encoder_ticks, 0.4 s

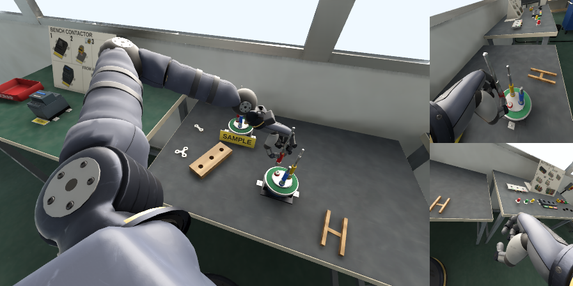R joints 26 132 -48 131 135 -19 -6, 360 -399 241, 0 26 -97, 100 0 0, 11, tips 17 28 106, 18 66 108, 6 43 74, -10 40 66, -21 39 59. L joints 107 66 -126 112 102 -25 19, 499 202 148, -15 -40 -91, -92 40 -3, 3, tips 18 -34 106, 18 -57 108, 6 -45 63, -10 -42 56, -22 -41 51. Torso joints 673. Base. Head 50 47. Camera 102 61 605, 44 52 -73, 76 -65 0
2341,3548,1506,3534,3584,1827,1978,11,17,28,106,18,66,108,6,43,74,-10,40,66,-21,39,59,3271,2800,616,3326,3212,1764,2265,3,18,-34,106,18,-57,108,6,-45,63,-10,-42,56,-22,-41,51,673,0,0,2048,2612,2581

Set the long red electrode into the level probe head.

2338,3547,1503,3534,3586,1832,1973,11,17,29,106,18,66,108,6,43,74,-10,40,65,-21,39,59,3236,2784,621,3346,3062,1796,2424,0,20,-49,98,22,-42,97,6,-44,64,-10,-42,57,-21,-41,51,676,0,0,2048,2612,2581
